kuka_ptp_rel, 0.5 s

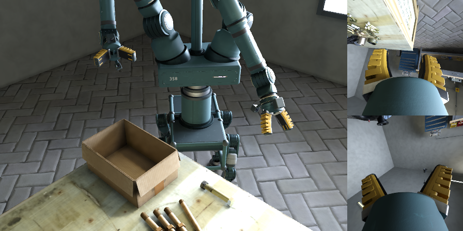R joints 26 5 -16 146 119 66 8, 449 -325 442, 97 25 -7, -25 97 1, 87. L joints -39 63 -57 120 163 29 54, 598 239 219, 68 19 -71, -34 94 -7, 62. Torso joints 58. Camera 1517 -141 933, -82 1 -57, 3 100 -3

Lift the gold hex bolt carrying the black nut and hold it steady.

R: PTP_REL {A1 0.01, A2 0.11, A3 -0.01, A4 -0.02, A5 0.02, A6 0.06, A7 -0.05}
L: PTP_REL {A1 4.06, A2 4.73, A3 14.65, A4 -19.81, A5 -14.28, A6 -27.72, A7 27.26}
L: GRIP(44.1)
